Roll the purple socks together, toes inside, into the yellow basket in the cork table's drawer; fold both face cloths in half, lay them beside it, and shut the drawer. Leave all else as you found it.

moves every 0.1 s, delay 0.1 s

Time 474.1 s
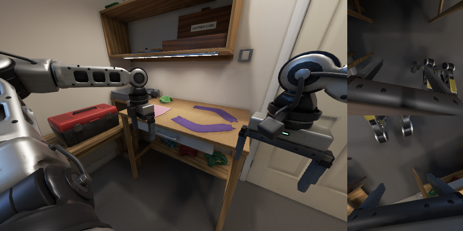C524 R555559302499600500427499569110e593515242 L469565352500600500573500431110e410507310 E544524

hold
B500500503
B500500510
B499500519
B499500529
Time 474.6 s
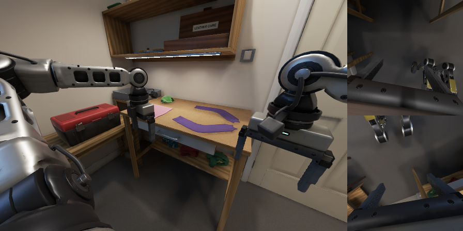C524 R555559302499600500427499569110e593515242 L469565352500600500573500431110e410507310 E544524

R499500500 L499500500 B499500539
L499500500 B499500548
B499500556
B498500563
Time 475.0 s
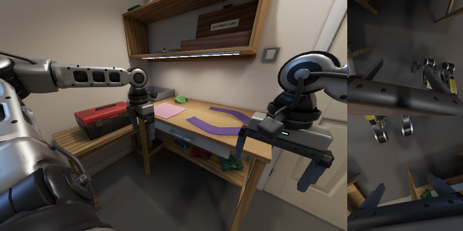C524 R555559302499600500427499569110e594515240 L469565352500600500573500432110e412507312 E544524

R500500501 L499500500 B498500569
B498500574
R499500500 B498500577
B498500580
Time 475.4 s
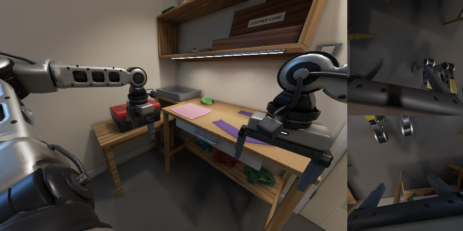C524 R555559302499600500427500569110e594515239 L469565352500600500573500431110e412507312 E544524

B498499582
B498499582
B498500581
B498500578
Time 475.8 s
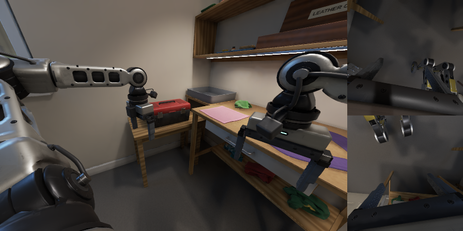C524 R554559302499600500427500569110e594515239 L469565352500600500573500431110e413507313 E544524

B498500575
B498500570
B499500565
B499500558
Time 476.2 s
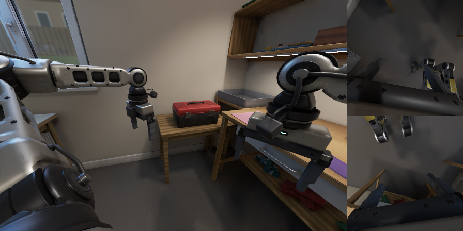C524 R555559302500600500427500569110e594515240 L469565352500600500573500431110e412507312 E544524

R501500500 B499500551
B499500542
L501500500 B499500533
B499500523
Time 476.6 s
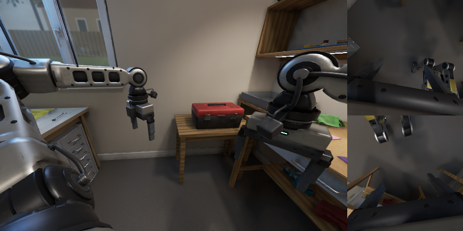C524 R555559302500600500427500569110e593515241 L469565352500600500573500431110e411507311 E544524

B499500513
R501500499 L501500500 B501500505
B507500501
B515500501
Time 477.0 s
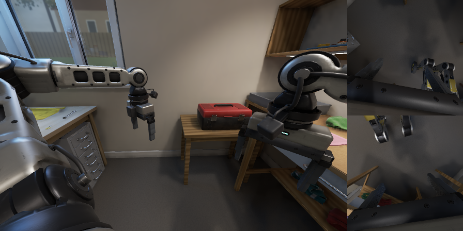C524 R555559302500600500427500569110e593515242 L469565352500600500573500431110e410507310 E544524

B524500503
B532500505
B541500506
B548500507
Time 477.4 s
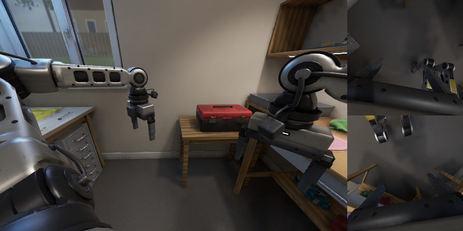C524 R555559302500600500427499569110e592515240 L469565352500600500573500431110e409507309 E544524

B554500508
B559501508
B564501509
B567501509
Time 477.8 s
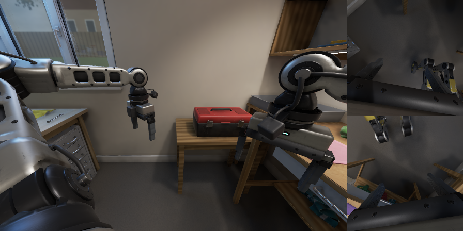C524 R555559302500600500427499569110e591515239 L469565352500600500573500431110e408507308 E544524

B570500510
B571500510
B571501510
B570501510
